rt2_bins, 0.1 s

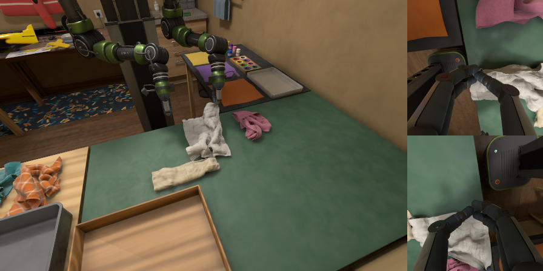R 404 57 107, -5 0 -100, -99 9 5, 0, tips 0 -10 144, 12 2 146, -12 2 145. L 407 294 107, -5 0 -100, 97 -22 -5, 0, tips 0 7 144, 12 -2 146, -12 -3 146. Base. Camera 1090 9 600, -68 21 -70, 33 94 -4

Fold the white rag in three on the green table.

0 127 132 126 128 128 129 211 128 128 128 128 128 128 128 128 128 127 129 125 128 127 130 255 128 128 128 128 128 128 128 128 128 128 128 128
